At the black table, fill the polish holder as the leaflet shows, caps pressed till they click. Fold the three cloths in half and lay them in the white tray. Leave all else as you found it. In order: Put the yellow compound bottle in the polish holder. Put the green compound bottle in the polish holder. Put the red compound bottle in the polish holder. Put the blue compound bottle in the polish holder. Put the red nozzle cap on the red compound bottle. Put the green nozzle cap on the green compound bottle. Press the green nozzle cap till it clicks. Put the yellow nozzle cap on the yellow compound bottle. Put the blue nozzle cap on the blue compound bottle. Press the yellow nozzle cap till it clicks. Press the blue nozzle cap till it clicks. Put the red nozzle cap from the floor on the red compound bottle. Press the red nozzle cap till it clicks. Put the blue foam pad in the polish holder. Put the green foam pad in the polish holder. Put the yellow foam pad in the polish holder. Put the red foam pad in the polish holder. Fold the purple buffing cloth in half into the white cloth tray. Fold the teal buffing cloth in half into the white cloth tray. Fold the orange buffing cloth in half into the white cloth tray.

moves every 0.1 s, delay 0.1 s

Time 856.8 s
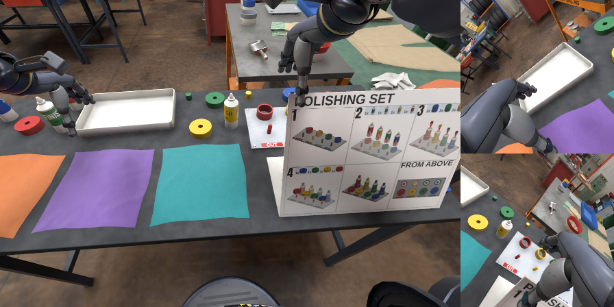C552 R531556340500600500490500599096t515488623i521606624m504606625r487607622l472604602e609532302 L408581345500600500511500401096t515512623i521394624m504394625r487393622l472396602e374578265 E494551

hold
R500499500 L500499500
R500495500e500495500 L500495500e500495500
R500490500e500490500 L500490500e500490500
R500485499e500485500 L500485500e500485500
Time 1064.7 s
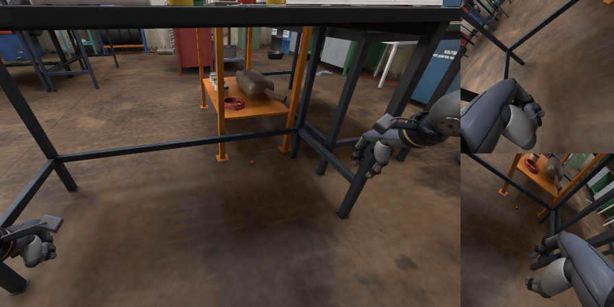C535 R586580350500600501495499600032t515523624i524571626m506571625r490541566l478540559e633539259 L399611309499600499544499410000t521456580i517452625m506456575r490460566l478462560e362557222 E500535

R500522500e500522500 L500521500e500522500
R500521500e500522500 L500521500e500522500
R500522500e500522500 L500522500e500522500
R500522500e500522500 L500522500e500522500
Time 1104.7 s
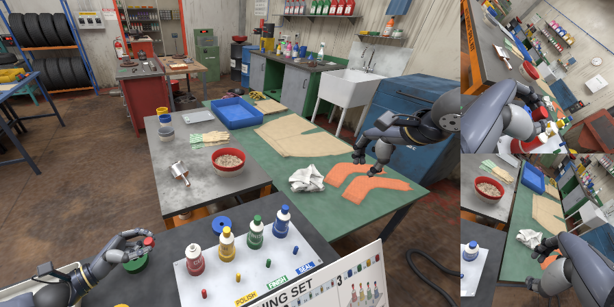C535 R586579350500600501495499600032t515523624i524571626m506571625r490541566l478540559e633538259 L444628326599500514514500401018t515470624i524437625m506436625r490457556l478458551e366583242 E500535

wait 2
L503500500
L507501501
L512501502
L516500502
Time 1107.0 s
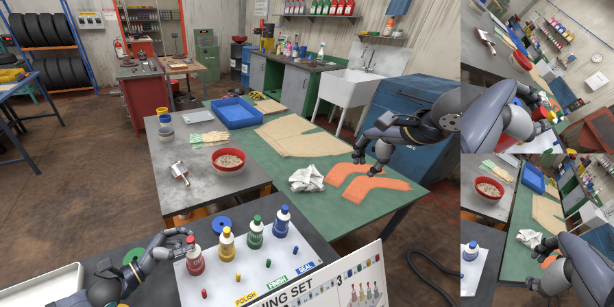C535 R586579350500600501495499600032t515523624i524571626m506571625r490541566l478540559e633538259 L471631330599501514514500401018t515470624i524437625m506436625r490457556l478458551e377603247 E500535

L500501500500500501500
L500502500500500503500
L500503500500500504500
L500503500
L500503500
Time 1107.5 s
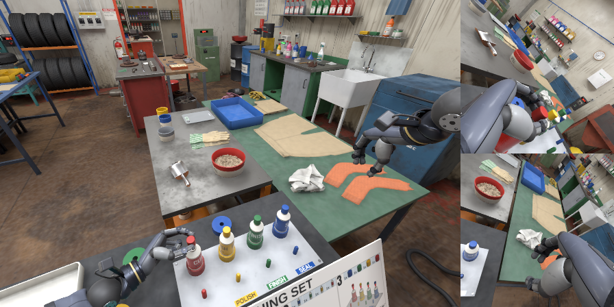C535 R586579350500600501495499600032t515523624i524571626m506571625r490541566l478540559e633538259 L471632330599504514514501401018t515470624i524437625m506436625r490457556l478458551e377603246 E500535

L500504500
L500504500
L500504500
L500503500
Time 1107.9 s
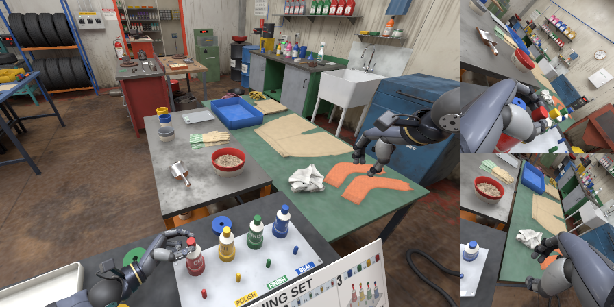C535 R586579350500600501495499600032t515523624i524571626m506571625r490541566l478540559e633538259 L471634330599505514514500401018t515470624i524437625m506436625r490457556l478458551e377604247 E500535

L500503500
L500504500
L500504500
L500503500
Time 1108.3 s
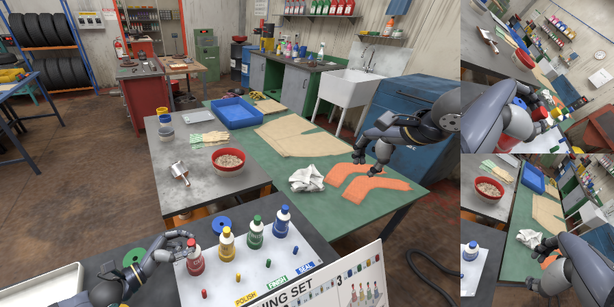C535 R586579350500600501495499600032t515523624i524571626m506571625r490541566l478540559e633538259 L471636330599505514514501401018t515470624i524437625m506436625r490457556l478458551e378604247 E500535

hold
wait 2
Lt500496499i499503499m500502499
Lt501500500i500501500m500501500
Lt500501500i500498500m500498500
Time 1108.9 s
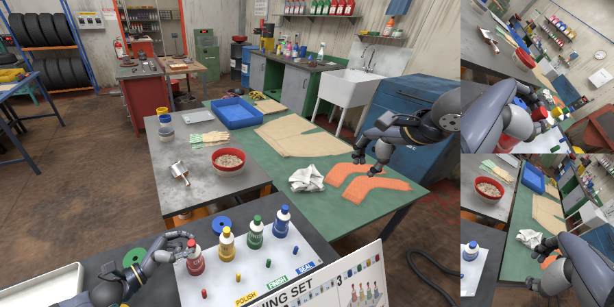C535 R586579350500600501495499600032t515523624i524571626m506571625r490541566l478540559e633538259 L471636330599505514514500401019t515470624i523437625m506436625r490457556l478458551e378604247 E500535

Lt500502500i500497500m500497500
Lt500503500i500496500m500495500
Lt500504500i500496500
Li500496500m500497500r500501502l500501503
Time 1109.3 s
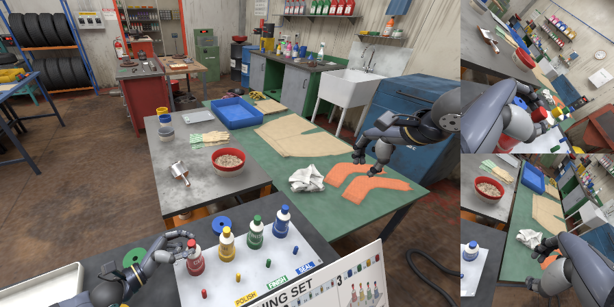C535 R586579350500600501495499600032t515523624i524571626m506571625r490541566l478540559e633538259 L471636330599505514514500401024t515473624i523434625m506433625r490457556l478458551e378604247 E500535

Lt500503500r500502506
Lr500501505l501502506
Lr500501503l500501503
Li500499500m501499500r500500502l500500503
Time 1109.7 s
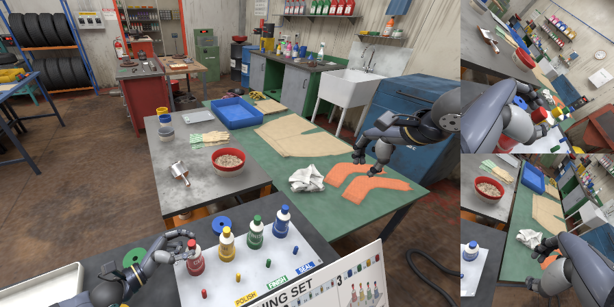C535 R586579350500600501495499600032t515523624i524571626m506571625r490541566l478540559e633538259 L471636330599505514514500401031t515476624i523430625m506430625r490459561l478460555e378604247 E500535

Lm501499501r500500502l500500502
Lr500500502
Lr500500502
Lr500500502l501500501
L500498500
L500494500r500501501
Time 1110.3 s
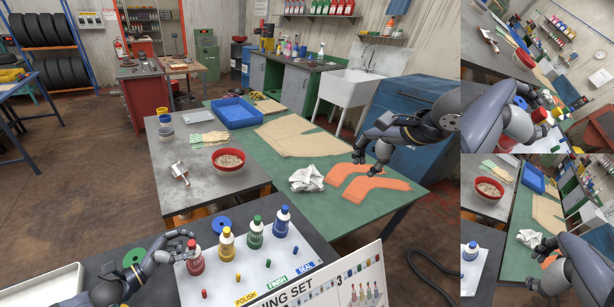C535 R586579350500600501495499600032t515523624i524571626m506571625r490541566l478540559e633538259 L471636330599505514514500401033t515477624i523429625m507429626r490459565l478460559e378604247 E500535

L500490499r500501501l500501501
L500486499
L500484500501501502500
L500485501502502506500
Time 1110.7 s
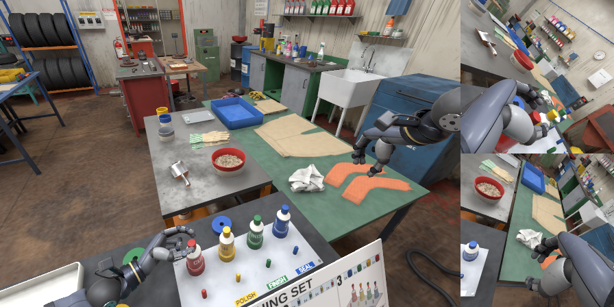C535 R586579350500600501495499600032t515523624i524571626m506571625r490541566l478540559e633538259 L471631330599505514514501401033t515477624i523429625m507429626r490460566l478461560e377603246 E500535

L500488501504502509500
L500493500505503512500
L500496500506504513500
L500496501506504513500
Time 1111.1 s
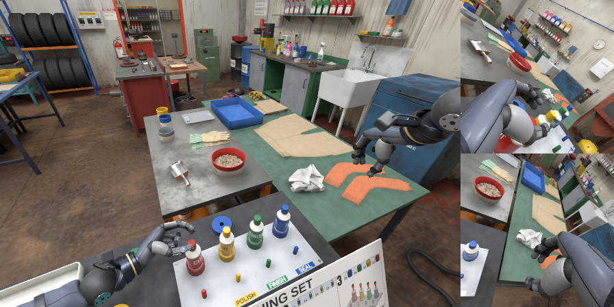C535 R586579350500600501495499600032t515523624i524571626m506571625r490541566l478540559e633538259 L471628330598519511510508401033t515477624i523429625m507429626r490460566l478461560e375600246 E500535

L500497501506504514500
L500497500506504514500
L500497500506503514500
L500498500506503514500
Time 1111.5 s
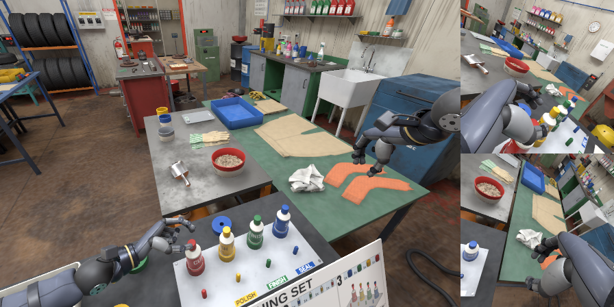C535 R586579350500600501495499600032t515523624i524571626m506571625r490541566l478540559e633538259 L471627330592538508501518402033t515477624i523429625m507429626r490460566l478461560e373595248 E500535

L501497500506504513500
L501497500506504513500
L501498500506504514500
L501499499506504514500
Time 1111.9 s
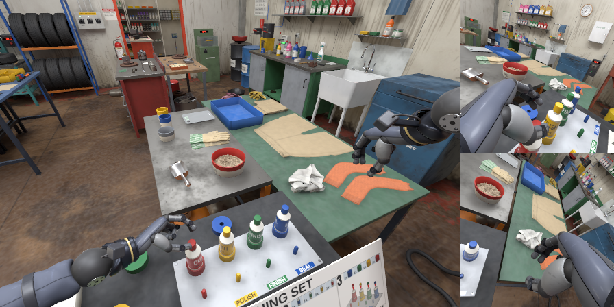C535 R586579350500600501495499600032t515523624i524571626m506571625r490541566l478540559e633538259 L471627330583555507491526404033t515477624i523429625m507429626r490460566l478461560e372592250 E500535

L501498499506504513500
L501498500506504513500
L501498500506504514500
L501498499506504514500
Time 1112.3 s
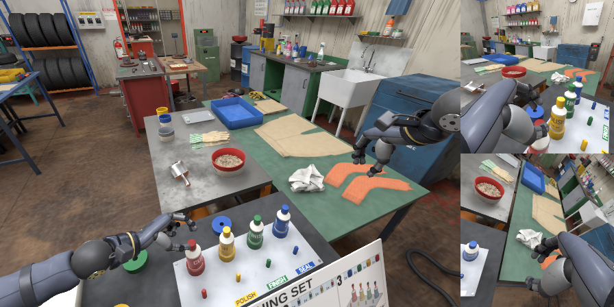C535 R586579350500600501495499600032t515523624i524571626m506571625r490541566l478540559e633538259 L471627331571570509479532408033t515477624i523429625m507429626r490460566l478461560e371589253 E500535

L501498500506504514500
L502498500506504513500
L502498499506503513500
L502498499506503514500
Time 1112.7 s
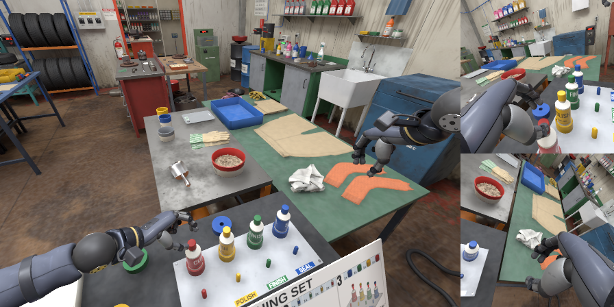C535 R586579350500600501495499600032t515523624i524571626m506571625r490541566l478540559e633538259 L471626331556582512467535412033t515477624i523429625m507429626r490460566l478461560e371587257 E500535

L501499499506504514500
L502499499506504513500
L502499499506504513500
L502499499505503512500
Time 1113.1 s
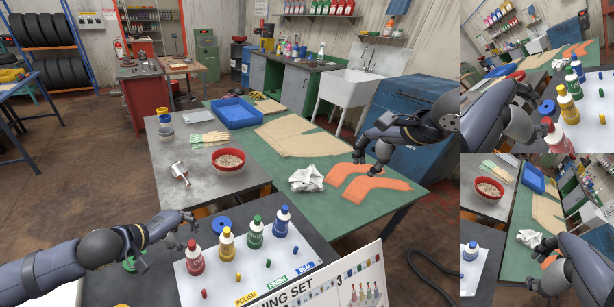C535 R586579350500600501495499600032t515523624i524571626m506571625r490541566l478540559e633538259 L471626330539591517456535417033t515477624i523429625m507429626r490460566l478461560e372587260 E500535

L501499500504503510500
L501500500503502507500
L500499500502501505500
L500500499
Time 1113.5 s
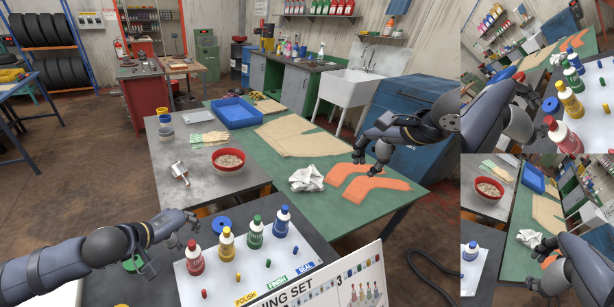C535 R586579350500600501495499600032t515523624i524571626m506571625r490541566l478540559e633538259 L471626330527594521448533421033t515477624i523429625m507429626r490460566l478461560e374588263 E500535

hold
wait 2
Lt504499501i501496501m500499500
Lt528485498i502479500m500488503r500500505l501500501
Lt548465485i502456492m500458501r498491535l500500514
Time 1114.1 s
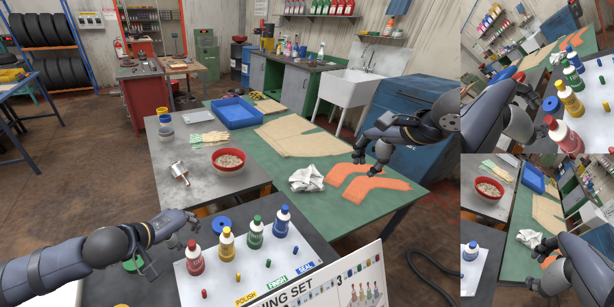C535 R586579350500600501495499600032t515523624i524571626m506571625r490541566l478540559e633538259 L471626330525594522448532421033t516477624i524428625m507429626r490460566l478461560e374588264 E500535

Lt546447468i502439476m498438490r493448554l492477540
Lt520440457i501452474m498442480r492404530l481436536
Lt493450462m498461477r494412499l480420508
Lt485471479i500491490r500452481l486444488
